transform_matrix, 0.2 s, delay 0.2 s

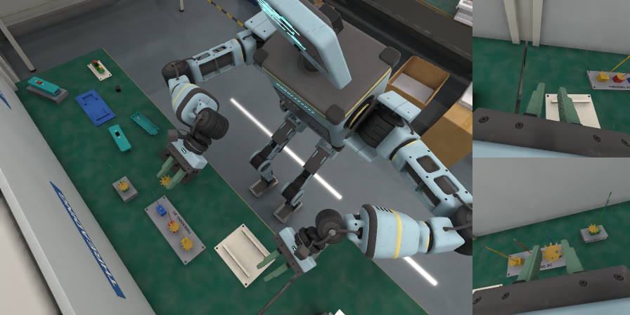R 643 -49 977, 79 -1 -61, -1 -100 1, 35. L 586 310 922, 80 -16 -57, -19 -98 0, 24. Base. Camera 768 334 1702, -38 -37 -85, -75 66 6
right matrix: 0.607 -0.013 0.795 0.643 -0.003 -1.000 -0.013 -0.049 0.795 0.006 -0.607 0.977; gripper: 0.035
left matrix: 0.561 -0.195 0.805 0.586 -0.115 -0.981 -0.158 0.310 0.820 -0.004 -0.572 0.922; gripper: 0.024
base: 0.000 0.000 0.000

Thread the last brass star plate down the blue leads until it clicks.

right matrix: 0.603 -0.010 0.798 0.662 -0.003 -1.000 -0.010 -0.042 0.798 0.003 -0.603 0.985; gripper: 0.025
left matrix: 0.561 -0.196 0.805 0.586 -0.115 -0.981 -0.158 0.310 0.820 -0.004 -0.572 0.922
